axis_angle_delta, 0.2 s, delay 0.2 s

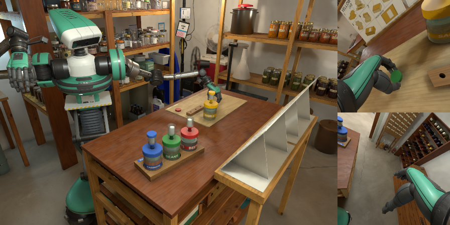R 376 -210 357, 0 0 -100, 100 0 0, 96, tips 15 -12 123, 21 106 124, 4 106 125, -13 107 122, -28 104 102. L 150 843 37, 0 1 -100, -75 -67 -1, 33, tips 15 -21 124, 24 -69 125, 5 -69 125, -9 -41 57, -21 -40 52. Base. Camera 1440 76 686, -85 28 -45, 31 95 0

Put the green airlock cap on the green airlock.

right position: 0.0 -0.1 0.0
left position: 3.2 -5.1 6.7; rotation: 0.08 0.01 -1.00 2.3; gripper: 1.9; thumb: 0.1 -2.2 -0.5; index: -0.1 1.1 -0.3; middle: 0.0 0.8 -0.2; ring: -0.1 -0.1 -0.1; little: 0.0 -0.2 -0.2
base: 0.0 0.0 0.0
